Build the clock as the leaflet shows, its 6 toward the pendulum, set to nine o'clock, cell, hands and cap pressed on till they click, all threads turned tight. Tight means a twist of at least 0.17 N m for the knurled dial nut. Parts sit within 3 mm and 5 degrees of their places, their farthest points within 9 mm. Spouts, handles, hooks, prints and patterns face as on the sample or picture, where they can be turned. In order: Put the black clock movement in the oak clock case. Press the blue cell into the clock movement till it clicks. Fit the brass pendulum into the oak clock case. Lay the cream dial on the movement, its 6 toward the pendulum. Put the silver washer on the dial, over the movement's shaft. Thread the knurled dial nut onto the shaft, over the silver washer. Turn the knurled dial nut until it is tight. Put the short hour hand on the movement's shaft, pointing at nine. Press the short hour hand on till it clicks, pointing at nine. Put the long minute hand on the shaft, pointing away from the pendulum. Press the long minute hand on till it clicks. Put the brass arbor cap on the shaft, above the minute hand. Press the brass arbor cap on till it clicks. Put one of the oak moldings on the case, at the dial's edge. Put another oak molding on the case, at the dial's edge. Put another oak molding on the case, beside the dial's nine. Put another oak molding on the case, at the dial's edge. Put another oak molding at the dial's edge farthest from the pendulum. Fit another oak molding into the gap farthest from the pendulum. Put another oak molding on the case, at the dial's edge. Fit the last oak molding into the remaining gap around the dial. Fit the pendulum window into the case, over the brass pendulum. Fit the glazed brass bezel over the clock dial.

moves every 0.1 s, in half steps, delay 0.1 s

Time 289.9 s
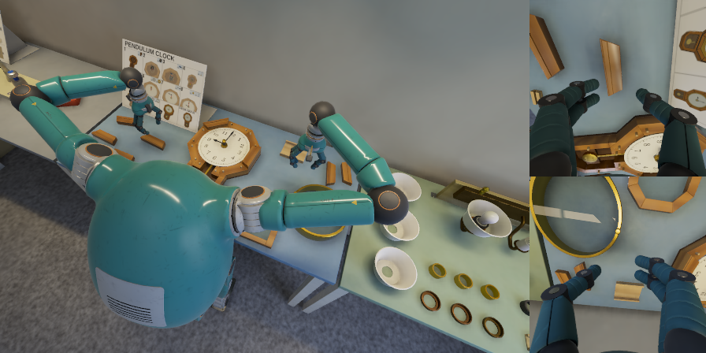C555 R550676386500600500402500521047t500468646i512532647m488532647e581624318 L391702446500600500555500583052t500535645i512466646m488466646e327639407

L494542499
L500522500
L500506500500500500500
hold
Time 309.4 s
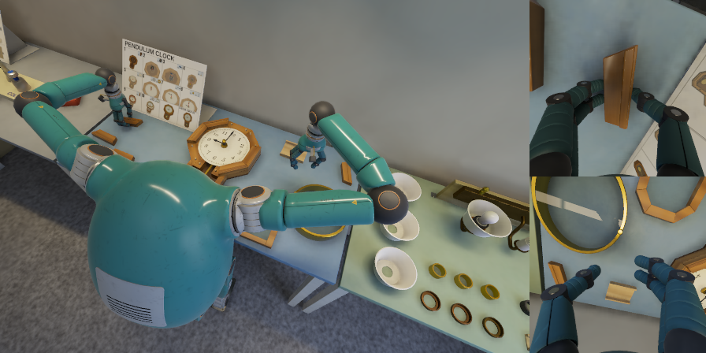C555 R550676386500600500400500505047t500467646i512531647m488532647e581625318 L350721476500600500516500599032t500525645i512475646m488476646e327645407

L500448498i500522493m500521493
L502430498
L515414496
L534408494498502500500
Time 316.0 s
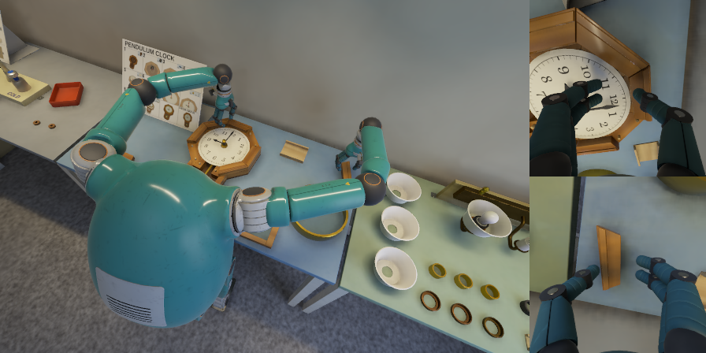C555 R607710412499600500400499505051t500465646i512534647m488533647e584645342 L468701463500600500567500574043t500530645i512471646m488470646e397649438

R500500500500500498500 L389468459498556500500
L389468461498556500500
L389468461498554502500
L391470461498554502500
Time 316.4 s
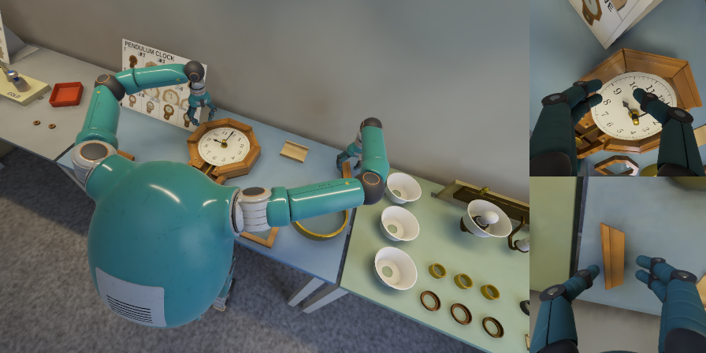C555 R608710412500600500400500505051t500465646i512534647m488533647e584645342 L443694454501600500591499541043t500531645i512471646m488470646e372646436

L389470461498554502500
L389468463498554502500
L391468463500554502500
L391468461500554502500
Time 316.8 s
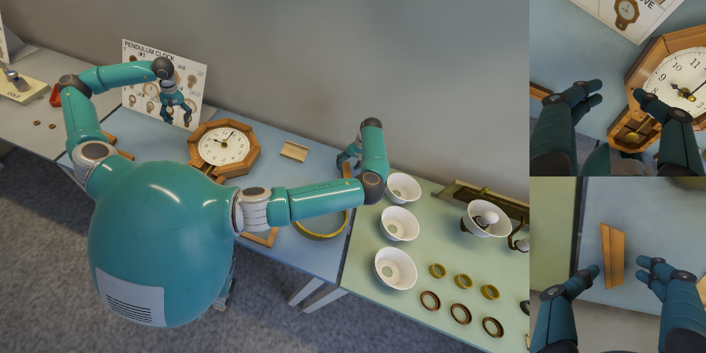C555 R608710412500600500400500505051t500465646i512534647m488533647e584645342 L419687445500600500600500501043t500531645i512471646m488470646e348641426

L389468461498554502500
L391470461498554502500
L401472465498550500500
L416476471498542500500
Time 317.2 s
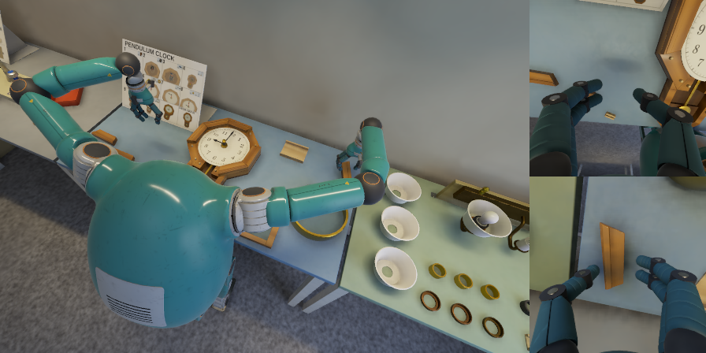C555 R608710412500600500400500505051t500465646i512534647m488533647e584645342 L393680435500600500590500457043t500531645i512471646m488470646e325630401

L439482479500532502500
L460488487500522502500
L479494494
hold
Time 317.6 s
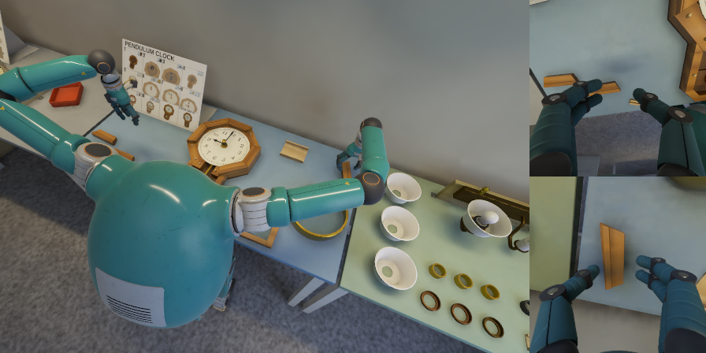C555 R608710412500600500400500505051t500465646i512534647m488533647e584645342 L382676431500600500580500440043t500531645i512471646m488470646e320625389

L500500500500500500500
hold
R502502500
R508514501500504500500
R512528502500508500500
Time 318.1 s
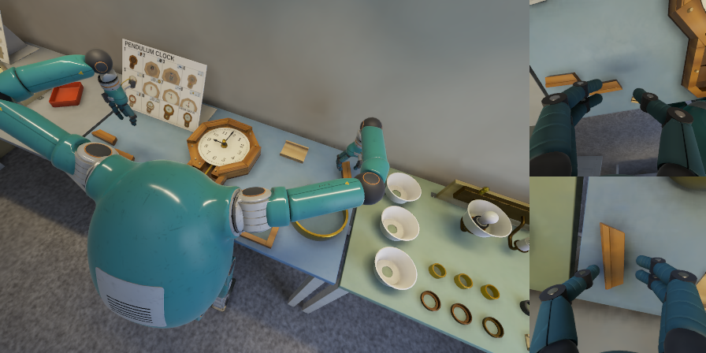C555 R608710412500600500400500505051t500465646i512534647m488533647e584645342 L381676431500600500579500439043t500531645i512471646m488470646e320624388

R510532504500506500500
R506532503
R502530500
R500526498t500504500i500496500m500496500
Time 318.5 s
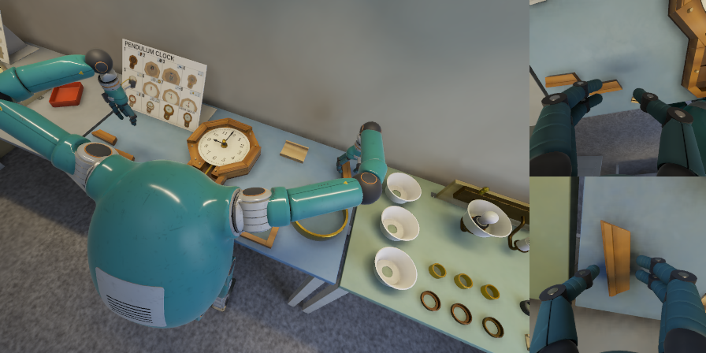C555 R610717413500600500400500509051t500465646i512534647m488533647e584649344 L381676431500600500579500439043t500531645i512471646m488470646e320624388

R500516500t500505500i500495500m500495500
Rt500505500i500495500m500495500
R500502500t500505500i500495500m500495500
Rt500505500i500495500m500495500
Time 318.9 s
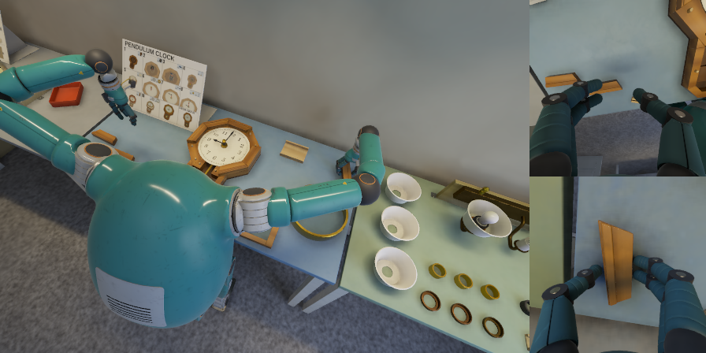C555 R610720413500600500400500509042t500470646i512529647m488529647e583650344 L381676431500600500579500439043t500531645i512471646m488470646e320624388

R500500500500502500500t500505500i500495500m500494500
Rt500505500i500495500m500495500
Rt500501500i500499500m500499500
Rt500511496i500492497m500492497
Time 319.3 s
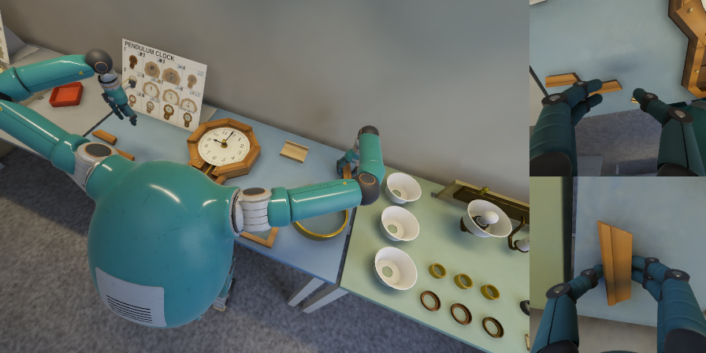C555 R610721413500600500400500510035t500473646i512525647m488525647e583650344 L381676431500600500579500439043t500531645i512471646m488470646e320624388

R500498500t500521492i500484495m500484495
R500486500t500528488i500479492m500479492
R500468500t500526489
R498448500t500526489i500479493m500479493
R491436503500498500500
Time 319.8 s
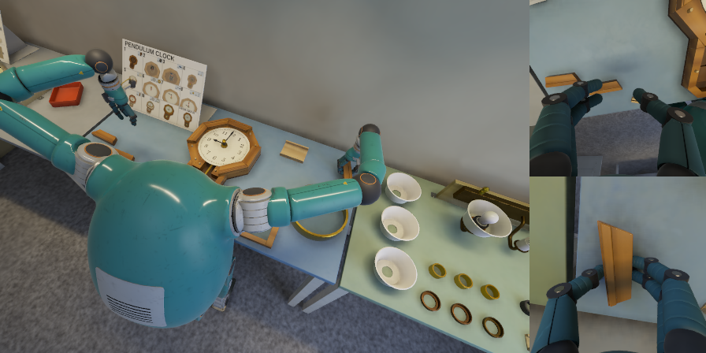C555 R610716413500600500400500510031t500476645i512524646m488524646e584648344 L381676431500600500579500439043t500531645i512471646m488470646e320624388

R459440515500494500500
R422456529500490500500
R400474538500488500500e496486513
R391486542500488500500
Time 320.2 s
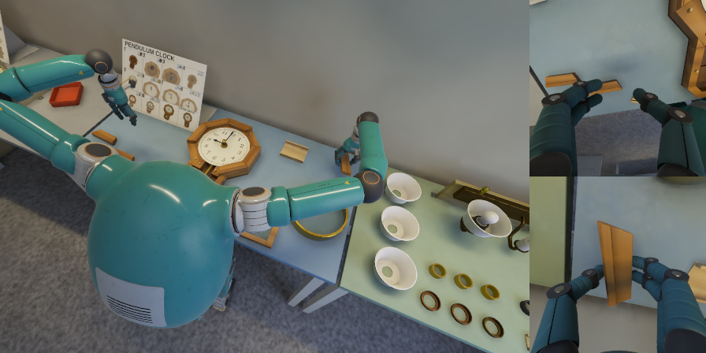C555 R598705417500600500400500505031t500476645i512524646m488524646e583644344 L381676431500600500579500439043t500531645i512471646m488470646e320624388

R387490541500488502500
R388492539500486502500 L500502500
R390490540500486500500
R389490542500486500500
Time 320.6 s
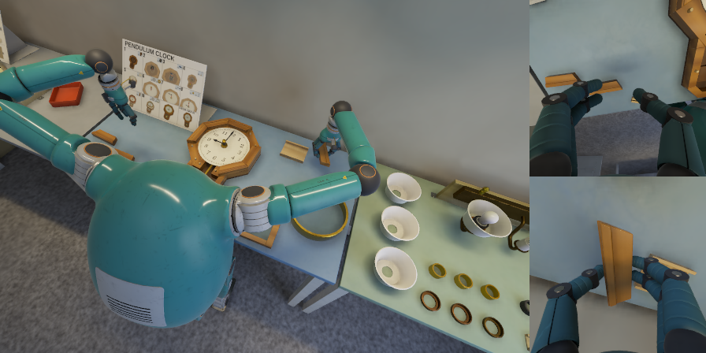C555 R574703426500600500400500495031t500476645i512524646m488524646e581646353 L381676431500600500579500439043t500531645i512471646m488470646e320624388

R390490540500486502500e477506561
R390490540500486502500
R390490540500488500500
R390488540500488500500
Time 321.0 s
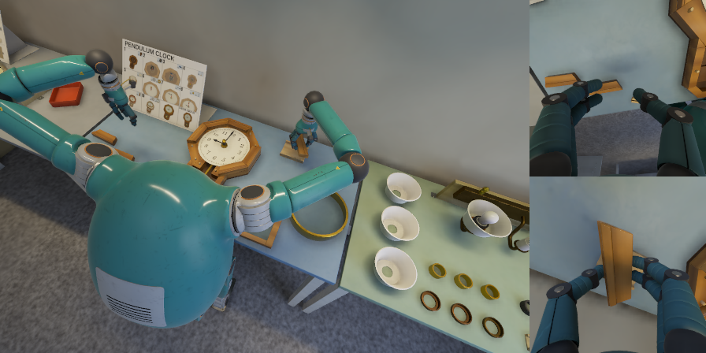C555 R550701434500600500401500484031t500476645i512524646m488524646e575648367 L381676431500600500579500439043t500531645i512471646m488470646e320625388

R390490540500486502500
R390492540500486502500
R392492540500486500500e441498571
R394494538500488500500
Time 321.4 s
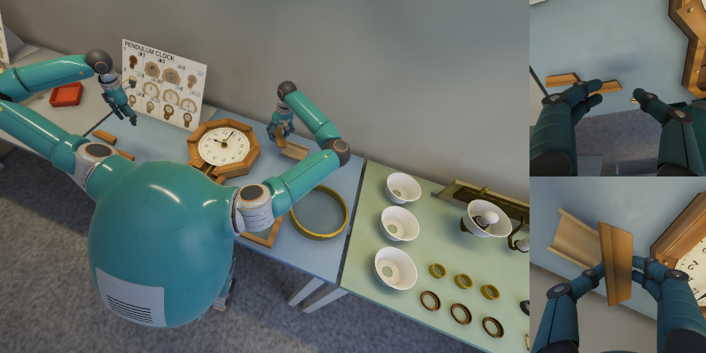C555 R529699442500600500403500476031t500476645i512524646m488524646e567650379 L381676431500600500579500439043t500531645i512471646m488470646e320625388

R402504536502490500500
R420520529502490500500
R453530516
R485532505
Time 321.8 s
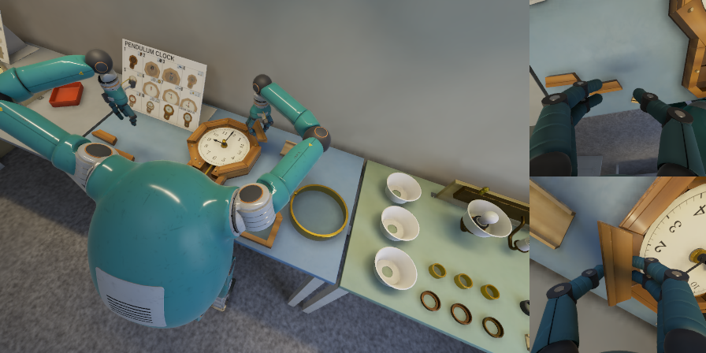C555 R507700450500600500405500467031t500476645i512524646m488524646e553651392 L381676431500600500579500439043t500531645i512471646m488470646e320625388

R498522500
hold
hold
hold
